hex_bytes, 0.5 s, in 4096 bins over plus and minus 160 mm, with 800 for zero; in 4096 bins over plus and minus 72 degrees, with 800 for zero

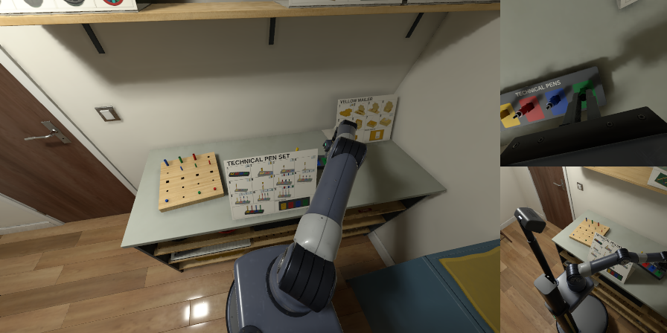R 460 705 688, 0 99 15, 100 -1 5, 12. Base. Head -9 49. Camera 1598, 0 76 65, 100 0 0

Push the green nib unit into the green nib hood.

7F77F9845800800800FF3800800800800800
